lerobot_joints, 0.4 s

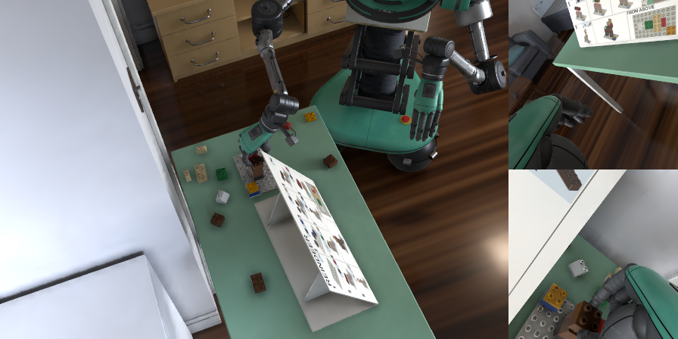R joints 111 27 -92 56 56 -85 84, 750 -275 99, -1 1 -100, 59 -81 -1, 14, tips 15 27 124, 16 66 126, 6 45 63, -10 43 56, -22 42 51. L joints 61 27 -23 123 29 -114 36, 544 155 150, 0 0 -100, -100 0 0, 96, tips 15 12 123, 21 -106 124, 4 -106 125, -13 -107 122, -28 -104 102. Torso joints 106. Base. Camera 1627 90 1546, -49 -21 -84, -27 96 -8
{"right_j1.pos": 111.4, "right_j2.pos": 27.5, "right_j3.pos": -92.5, "right_j4.pos": 55.7, "right_j5.pos": 56.4, "right_j6.pos": -85.5, "right_j7.pos": 83.6, "right_grip.pos": 14, "right_thumb_x.pos": 14.9, "right_thumb_y.pos": 27.0, "right_thumb_z.pos": 124.1, "right_index_x.pos": 15.7, "right_index_y.pos": 66.5, "right_index_z.pos": 125.5, "right_middle_x.pos": 6.3, "right_middle_y.pos": 44.8, "right_middle_z.pos": 62.7, "right_ring_x.pos": -10.4, "right_ring_y.pos": 42.7, "right_ring_z.pos": 55.9, "right_little_x.pos": -22.0, "right_little_y.pos": 41.9, "right_little_z.pos": 50.9, "left_j1.pos": 60.6, "left_j2.pos": 26.8, "left_j3.pos": -23.2, "left_j4.pos": 123.4, "left_j5.pos": 29.2, "left_j6.pos": -114.0, "left_j7.pos": 36.4, "left_grip.pos": 100, "left_thumb_x.pos": 15.1, "left_thumb_y.pos": 12.0, "left_thumb_z.pos": 123.1, "left_index_x.pos": 21.1, "left_index_y.pos": -105.7, "left_index_z.pos": 124.2, "left_middle_x.pos": 4.0, "left_middle_y.pos": -106.2, "left_middle_z.pos": 125.3, "left_ring_x.pos": -12.5, "left_ring_y.pos": -106.9, "left_ring_z.pos": 121.5, "left_little_x.pos": -28.1, "left_little_y.pos": -104.4, "left_little_z.pos": 102.2, "t1.pos": 106.0, "forward.pos": 0.0, "left.pos": 0.0, "turn_left.pos": 0.0}

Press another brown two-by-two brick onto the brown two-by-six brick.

{"right_j1.pos": 111.0, "right_j2.pos": 28.7, "right_j3.pos": -93.1, "right_j4.pos": 58.2, "right_j5.pos": 55.2, "right_j6.pos": -85.3, "right_j7.pos": 85.3, "right_grip.pos": 0, "right_thumb_x.pos": 20.1, "right_thumb_y.pos": 66.1, "right_thumb_z.pos": 105.5, "right_index_x.pos": 22.4, "right_index_y.pos": 26.6, "right_index_z.pos": 105.4, "right_middle_x.pos": 6.3, "right_middle_y.pos": 44.9, "right_middle_z.pos": 62.7, "right_ring_x.pos": -10.6, "right_ring_y.pos": 42.9, "right_ring_z.pos": 55.6, "right_little_x.pos": -21.6, "right_little_y.pos": 41.9, "right_little_z.pos": 50.9, "left_j1.pos": 60.6, "left_j2.pos": 26.8, "left_j3.pos": -23.2, "left_j4.pos": 123.4, "left_j5.pos": 29.2, "left_j6.pos": -114.1, "left_j7.pos": 36.4, "left_grip.pos": 100, "left_thumb_x.pos": 15.0, "left_thumb_y.pos": 12.0, "left_thumb_z.pos": 123.1, "left_index_x.pos": 21.1, "left_index_y.pos": -105.7, "left_index_z.pos": 124.2, "left_middle_x.pos": 4.0, "left_middle_y.pos": -106.2, "left_middle_z.pos": 125.3, "left_ring_x.pos": -12.6, "left_ring_y.pos": -106.9, "left_ring_z.pos": 121.5, "left_little_x.pos": -28.1, "left_little_y.pos": -104.4, "left_little_z.pos": 102.2, "t1.pos": 106.1, "forward.pos": 0.0, "left.pos": 0.0, "turn_left.pos": 0.0}
